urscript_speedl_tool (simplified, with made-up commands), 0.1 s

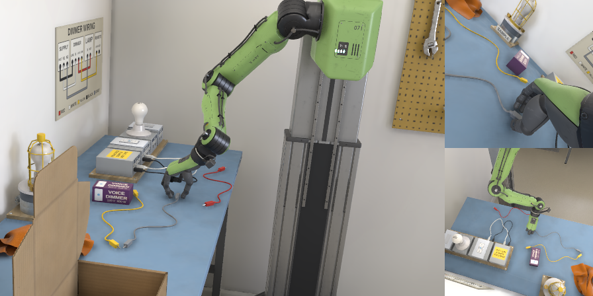R -83 685 1680, -1 99 16, -99 -3 10, 22, tips 15 28 124, 23 66 126, 6 65 125, -10 40 66. Base. Camera 701, 3 30 95, 100 -9 0

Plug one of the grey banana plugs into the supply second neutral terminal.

speedl(in_tool([0.000, 0.000, 0.000, 0.00, 0.00, 0.00]), a=5)
rq_move(208)
set_thumb([0.004, 0.031, 0.000])
set_index([0.009, -0.051, -0.001])
set_middle([0.000, -0.041, 0.000])
set_ring([0.000, 0.000, 0.000])
set_base([0.000, 0.000, 0.00])
